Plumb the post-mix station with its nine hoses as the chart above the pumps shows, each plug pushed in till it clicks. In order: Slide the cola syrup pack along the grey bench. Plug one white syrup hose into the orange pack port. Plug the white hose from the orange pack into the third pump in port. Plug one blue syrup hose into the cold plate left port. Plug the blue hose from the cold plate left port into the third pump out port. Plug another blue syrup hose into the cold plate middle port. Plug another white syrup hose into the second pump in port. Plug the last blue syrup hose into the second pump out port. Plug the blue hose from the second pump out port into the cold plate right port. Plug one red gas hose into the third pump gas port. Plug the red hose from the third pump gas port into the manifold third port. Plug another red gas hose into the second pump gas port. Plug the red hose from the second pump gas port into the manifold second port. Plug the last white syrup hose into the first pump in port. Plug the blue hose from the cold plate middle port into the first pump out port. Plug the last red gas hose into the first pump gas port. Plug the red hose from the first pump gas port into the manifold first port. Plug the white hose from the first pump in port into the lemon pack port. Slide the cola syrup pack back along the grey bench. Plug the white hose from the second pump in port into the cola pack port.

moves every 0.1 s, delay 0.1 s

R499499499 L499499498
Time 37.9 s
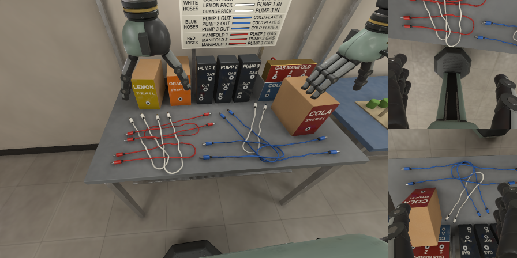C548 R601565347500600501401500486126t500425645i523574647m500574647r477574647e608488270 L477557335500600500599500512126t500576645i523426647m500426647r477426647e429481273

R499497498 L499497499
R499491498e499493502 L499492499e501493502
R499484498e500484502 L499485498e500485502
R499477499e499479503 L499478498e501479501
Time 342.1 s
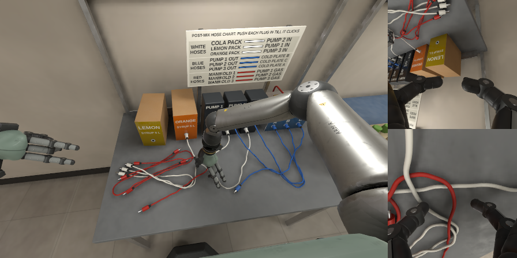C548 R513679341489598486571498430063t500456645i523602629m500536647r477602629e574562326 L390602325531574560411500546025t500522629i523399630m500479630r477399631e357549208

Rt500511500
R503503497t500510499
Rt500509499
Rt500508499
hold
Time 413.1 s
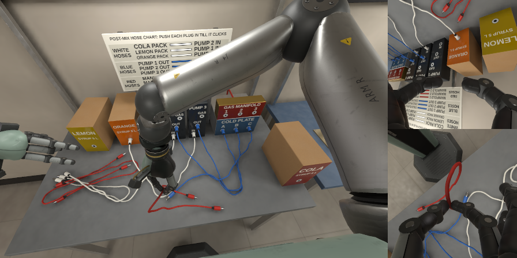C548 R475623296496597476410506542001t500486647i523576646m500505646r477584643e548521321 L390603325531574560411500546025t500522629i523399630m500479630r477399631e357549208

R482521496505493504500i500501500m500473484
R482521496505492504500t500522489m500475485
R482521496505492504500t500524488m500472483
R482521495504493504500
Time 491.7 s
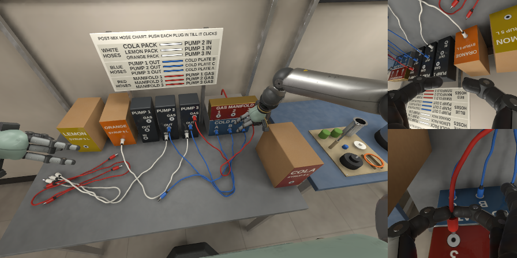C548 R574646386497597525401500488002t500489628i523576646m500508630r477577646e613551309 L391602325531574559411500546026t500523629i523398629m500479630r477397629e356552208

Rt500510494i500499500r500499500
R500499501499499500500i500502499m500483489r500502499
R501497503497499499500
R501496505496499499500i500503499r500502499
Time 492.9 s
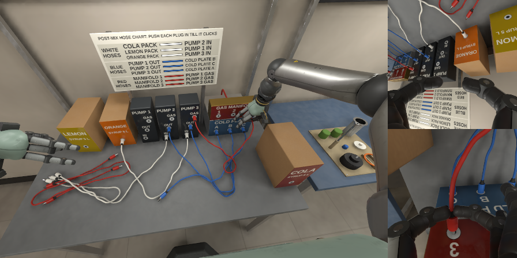C548 R574644392498598518401500486003t500488629i523577645m500508631r477577645e604550315 L391602325531574559411500546026t500523629i523398629m500479630r477397629e356552208

R500499505503501500500
R500499505
R499498506t500512492i500501500m500481487r500501500
R498498508501500501500t500514491m500478484
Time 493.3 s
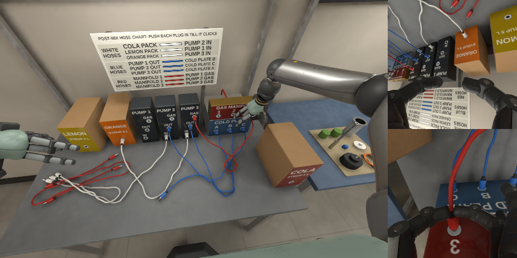C548 R574644394498598520401501487003t500488629i523577645m500508631r477577645e603550315 L391602325531574559411500546026t500523629i523398629m500479630r477397629e356552209

R498498511t500516489m500475481
R498498511t500518487m500473478
R497496512t500519486m500471475
R496496512t500521484m500468472
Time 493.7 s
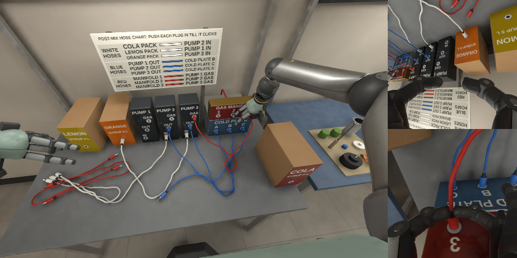C548 R574644397498598519401500487002t500489629i523578645m500508631r477578645e600551318 L390602325531574559411500546026t500523629i523398629m500479630r477397629e356552210

R497496512
R498497507
R499497502
R500497499
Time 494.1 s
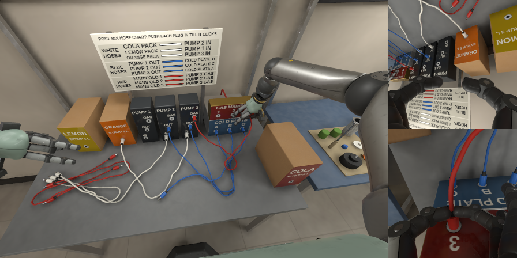C548 R574645398498598520401500487002t500489629i523578645m500508631r477578645e599551318 L390602326531574559411500546026t500523629i523398629m500479630r477397629e356552210

R500498497
R500498497
R500498499
hold
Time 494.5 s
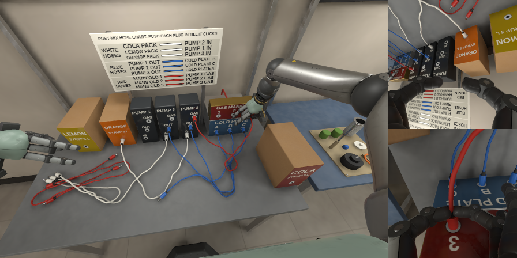C548 R574644396497598521401500487001t500489629i523578645m500508631r477578645e601551316 L390602325531574559411500546026t500523629i523398629m500479630r477397629e356552208

R500498500
hold
hold
R500498500t500518486i500502499m500471475r500502499
R500498501t500507493i500511494m500486488r500512493
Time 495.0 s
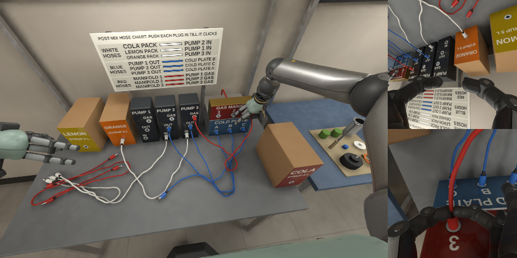C548 R574644397497598521401500487002t500489629i523578645m500508631r477578645e601551316 L391602325531574559411500546026t500523629i523398629m500479630r477397629e356552208

Rt500494499i500518489m500505498r500519488
Rt500489501m500512500r500516491
Rt500488502i500513491m500514500r500513491
R500498499t500489502i500510492m500511501r500509493
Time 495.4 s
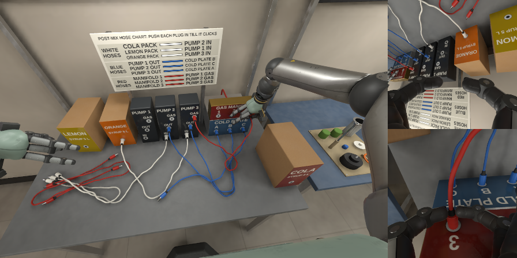C548 R573644398497598521401500487014t500483629i523594636m500514630r477595635e601551317 L391602325531574559411500546026t500523629i523398629m500479630r477397629e356552209

R501494493t500495500m500504500
R503487488t500499499
R504482484t500501499m500499500
R504480483r500501499
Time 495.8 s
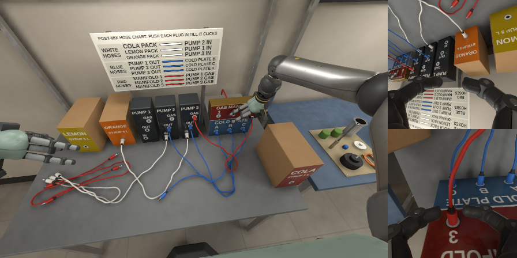C548 R574641394497598521401500487028t500477629i523602629m500521630r477602630e603550315 L391602325531574559411501546026t500523629i523398629m500479630r477397629e356552208

R502483485t500501500
R502488489
R501494494
hold
